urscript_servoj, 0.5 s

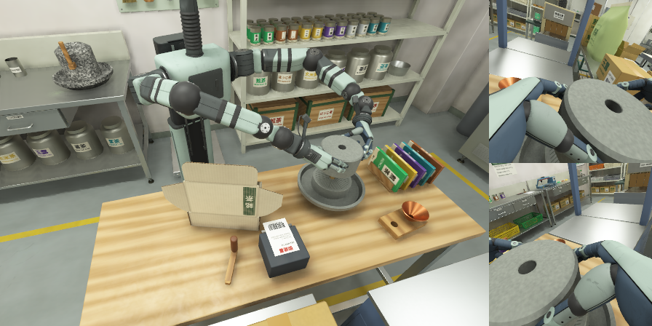R joints 109 -2 53 69 7 4 20, 632 183 207, -2 84 -54, 100 -3 -7, 81, tips 11 -19 100, 21 91 104, 5 90 105, -9 34 55. L joints 100 58 61 68 2 -42 -16, 634 283 204, -3 -90 -42, -100 0 7, 81, tips 10 20 99, 20 -91 104, 5 -89 105, -8 -34 55. Torso joints 709. Base. Camera 949 -404 747, -59 43 -68, 58 81 0
servoj([1.8998, -0.0323, 0.9183, 1.1972, 0.1138, 0.0740, 0.3501]) # right
rq_move(0) # right
set_thumb([0.011, -0.019, 0.100]) # right
set_index([0.021, 0.091, 0.104]) # right
set_middle([0.005, 0.090, 0.105]) # right
set_ring([-0.009, 0.034, 0.055]) # right
servoj([1.7497, 1.0079, 1.0646, 1.1864, 0.0281, -0.7339, -0.2809]) # left
rq_move(0) # left
set_thumb([0.010, 0.020, 0.099]) # left
set_index([0.020, -0.091, 0.104]) # left
set_middle([0.005, -0.089, 0.105]) # left
set_ring([-0.008, -0.034, 0.055]) # left
set_torso([0.709])
set_base([0.000, 0.000, 0.0000])

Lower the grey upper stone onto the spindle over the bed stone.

servoj([1.8613, -0.0733, 0.9117, 1.1611, 0.0826, 0.1052, 0.3394]) # right
set_thumb([0.035, 0.007, 0.105]) # right
set_index([0.029, 0.080, 0.107]) # right
servoj([1.6889, 0.9826, 1.0931, 1.1932, -0.0367, -0.7162, -0.2726]) # left
set_thumb([0.037, -0.015, 0.105]) # left
set_index([0.021, -0.056, 0.108]) # left
set_middle([0.007, -0.082, 0.106]) # left
set_torso([0.710])
set_base([0.000, 0.000, -0.0001])
